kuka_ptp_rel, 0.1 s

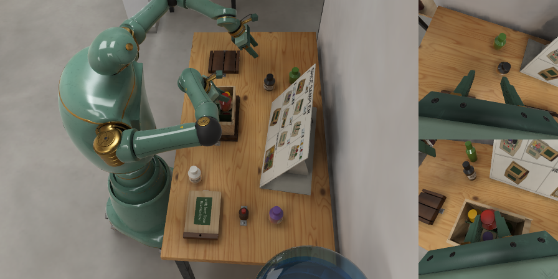R joints 108 6 -101 115 -152 92 67, 449 82 998, 58 24 -78, 39 -92 1, 29. L joints 102 60 -92 104 -132 78 22, 598 307 1019, 54 -5 -84, -9 -100 0, 58. Torso joints 300. Base. Camera 441 -973 2264, -4 56 -83, 100 -5 -8

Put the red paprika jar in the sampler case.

R: PTP_REL {A1 -1.18, A2 -0.16, A3 -1.67, A4 -0.34, A5 -1.45, A6 -1.12, A7 1.29}
R: GRIP(18.7)
L: PTP_REL {A1 -0.11, A2 -0.13, A3 -0.02, A4 -0.25, A5 0.05, A6 -0.12, A7 -0.06}
